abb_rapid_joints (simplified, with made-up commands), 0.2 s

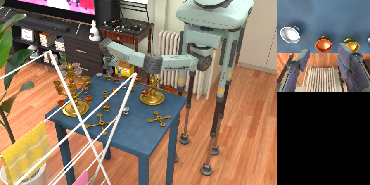R joints 22 104 93 88 59 82 -108, 373 -517 80, -31 0 -95, 1 -100 0, 57. Torso joints 617. Base. Camera 1770 405 1044, -73 -39 -56, -47 88 0
MoveAbsJ [22.3,103.5,92.6,87.7,59.2,82.1,-108.5], v10, fine, tool0;
g_MoveTo 57.4;
Set_torso [616.8];
Set_base [0.0,0.0,0.0];

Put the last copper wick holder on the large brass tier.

MoveAbsJ [22.3,102.6,93.5,88.6,60.1,80.6,-108.8], v20, fine, tool0;
